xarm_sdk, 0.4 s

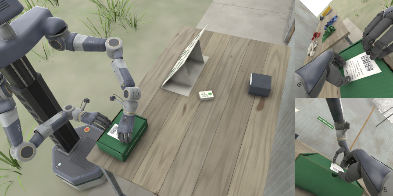R 461 -2 925, 82 8 -57, 57 -1 82, 21, tips 15 27 125, 21 63 125, 4 63 125, -12 64 121, -28 66 109. L 575 -10 914, 0 0 -100, -10 100 0, 42, tips 15 -18 124, 21 -75 125, 4 -75 125, -13 -76 121, -27 -78 109. Base. Camera 1035 -457 1922, -36 54 -76, 88 46 -9
right.set_servo_cartesian([460.6, -2.1, 925.4, 124.5, -3.1, 93.6])
right.set_gripper_position(182)
right.move_thumb(15.0, 27.3, 124.6)
right.move_index(21.4, 63.2, 125.0)
right.move_middle(3.7, 62.7, 125.4)
right.move_ring(-12.5, 63.7, 121.1)
right.move_little(-27.8, 65.7, 108.8)
left.set_servo_cartesian([574.9, -9.6, 913.9, -179.8, 0.0, -174.4])
left.set_gripper_position(375)
left.move_thumb(15.0, -18.0, 124.4)
left.move_index(20.9, -75.5, 125.4)
left.move_middle(4.1, -75.3, 124.6)
left.move_ring(-12.6, -76.1, 121.4)
left.move_little(-27.2, -78.4, 109.1)
base.move(0.0, 0.0, 0.0)

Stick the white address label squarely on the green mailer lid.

right.set_servo_cartesian([443.7, -1.1, 926.6, 124.5, -3.1, 93.6])
right.set_gripper_position(199)
right.move_thumb(14.5, 25.1, 124.7)
right.move_index(21.3, 63.3, 125.0)
right.move_middle(3.7, 62.8, 125.5)
right.move_ring(-12.5, 63.2, 121.1)
right.move_little(-27.8, 65.8, 108.8)
left.set_servo_cartesian([574.1, -8.3, 908.9, -179.9, -0.1, -174.5])
left.set_gripper_position(362)
left.move_thumb(14.0, -19.3, 123.7)
left.move_index(21.0, -75.0, 125.5)
left.move_middle(4.2, -75.2, 125.4)
left.move_ring(-12.6, -76.0, 121.3)
left.move_little(-27.3, -78.7, 108.8)
